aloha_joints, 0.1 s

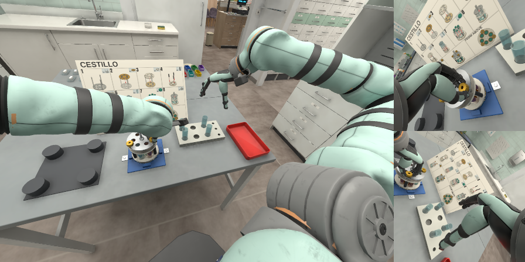R joints 136 118 -111 128 114 -75 48, 412 -362 241, 0 0 -100, 98 18 0, 81, tips 13 -10 103, 20 89 104, 6 90 105. L joints 127 11 -102 86 102 -79 130, 467 -149 116, 0 0 -100, -100 -1 0, 15, tips 12 -26 104, 20 -53 105, 5 -53 105. Torso joints 221. Base. Camera 140 -56 496, 52 -47 -71, -60 -80 9
[2.210, 0.191, -1.785, 1.503, 1.773, -1.376, 2.268, 0.19, 0.012, -0.026, 0.104, 0.020, -0.053, 0.105, 0.005, -0.053, 0.105, 2.367, 2.068, -1.943, 2.238, 1.983, -1.303, 0.834, 1.00, 0.013, -0.010, 0.103, 0.020, 0.089, 0.104, 0.006, 0.090, 0.105, 0.221, 0.000, 0.000, 0.000]

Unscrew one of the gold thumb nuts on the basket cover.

[2.176, 0.236, -1.760, 1.545, 1.691, -1.320, 2.156, 0.02, 0.012, -0.026, 0.104, 0.020, -0.053, 0.105, 0.005, -0.053, 0.105, 2.367, 2.065, -1.943, 2.239, 1.982, -1.302, 0.837, 1.00, 0.013, -0.010, 0.103, 0.020, 0.089, 0.104, 0.005, 0.090, 0.105, 0.221, 0.000, 0.000, 0.000]
